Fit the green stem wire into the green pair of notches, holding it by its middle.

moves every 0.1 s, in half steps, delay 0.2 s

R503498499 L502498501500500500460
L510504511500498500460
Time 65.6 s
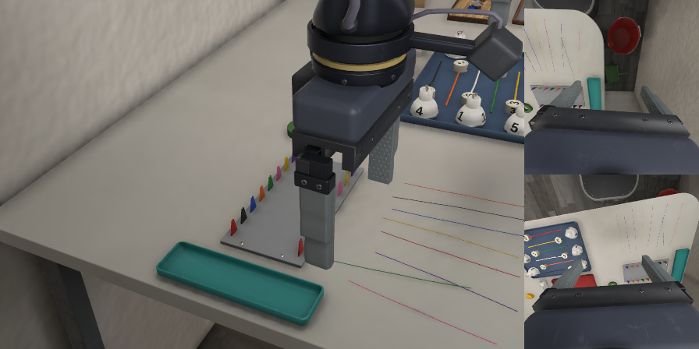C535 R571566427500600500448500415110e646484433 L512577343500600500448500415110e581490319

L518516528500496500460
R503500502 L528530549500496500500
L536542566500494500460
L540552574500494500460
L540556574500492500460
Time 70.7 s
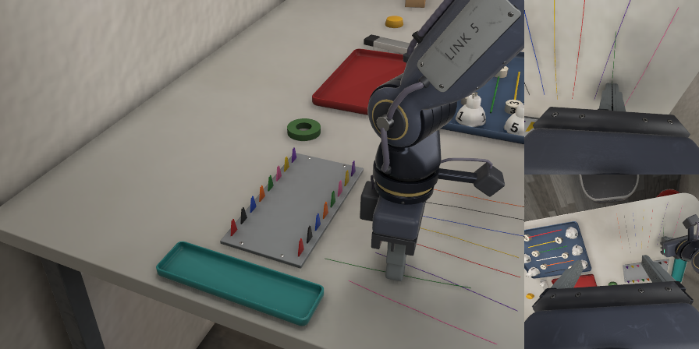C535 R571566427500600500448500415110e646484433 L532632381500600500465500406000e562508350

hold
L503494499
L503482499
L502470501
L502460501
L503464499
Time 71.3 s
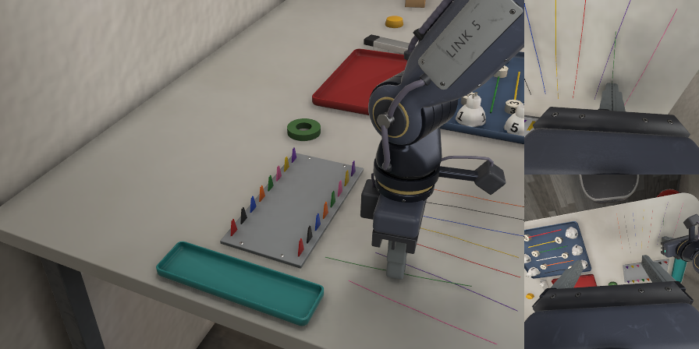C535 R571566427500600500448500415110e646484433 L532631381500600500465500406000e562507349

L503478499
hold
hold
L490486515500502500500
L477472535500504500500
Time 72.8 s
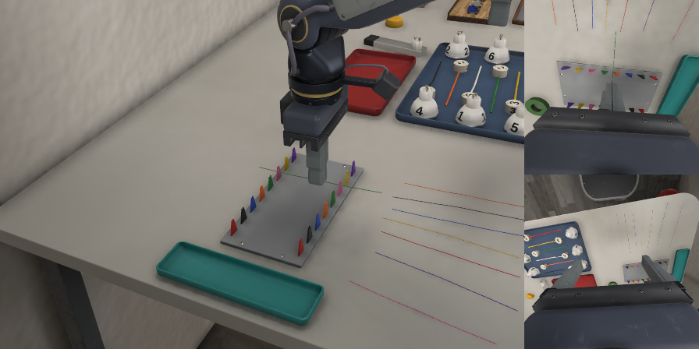C535 R571566427500600500448500415110e646484433 L510619416501600500455500411000e558523367

L493512510502502501500
hold
hold
hold
L502502497
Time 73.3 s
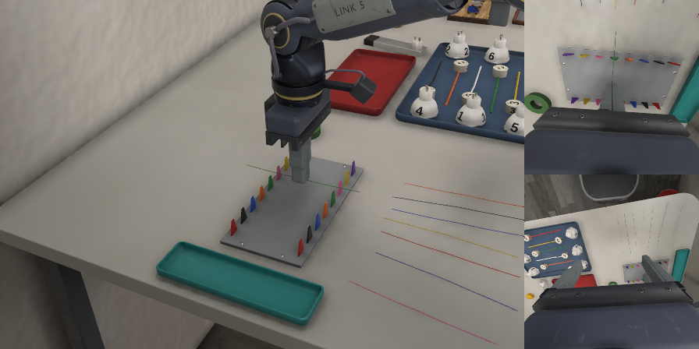C535 R571566427500600500448500415110e646484433 L505623422500600500453500412000e557532372

L502506497
L502508497
L501508498
L501506498
hold
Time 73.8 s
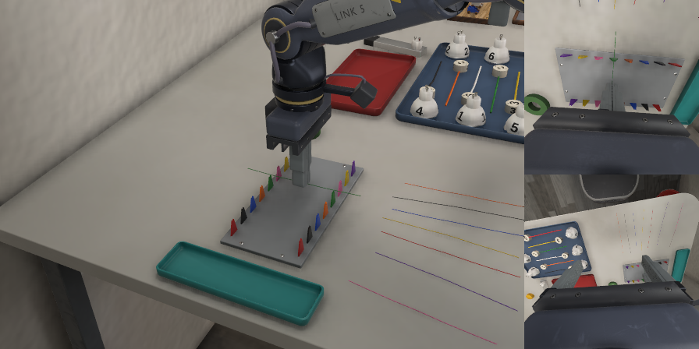C535 R571566427500600500448500415110e646484433 L506625422500600500453500412000e556533372

L503500499
hold
hold
hold
L503498499500500500522
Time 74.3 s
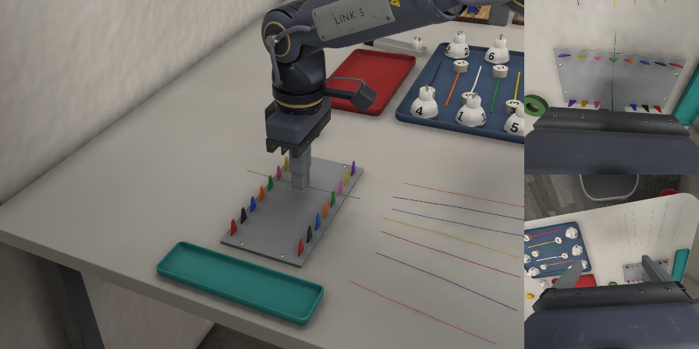C535 R571566427500600500448500415110e646484433 L505626422500600500453500412000e556533372

hold
hold
hold
hold
hold
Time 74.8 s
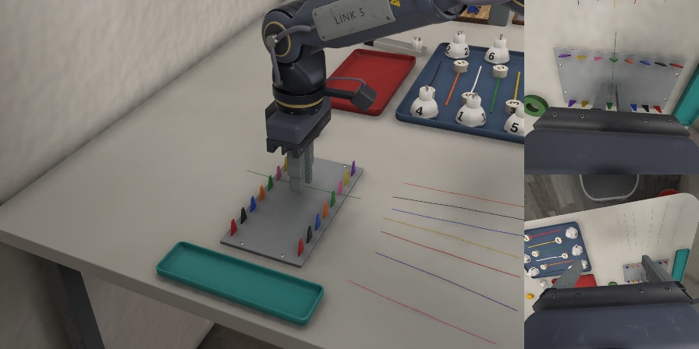C535 R571566427500600500448500415110e646484433 L506626422500600500453500412021e556533372

L501496498
L503480499
L503462499
L503438499
L501424498
L502428501
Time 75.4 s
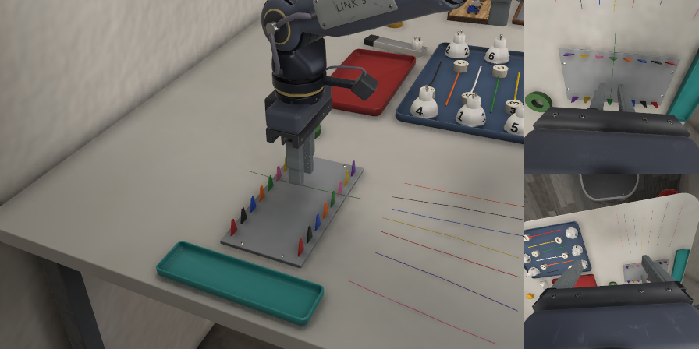C535 R571566427500600500448500415110e646484433 L506620422500600500453500412022e557531371

L503448499
L501472498
L501488498
hold
hold
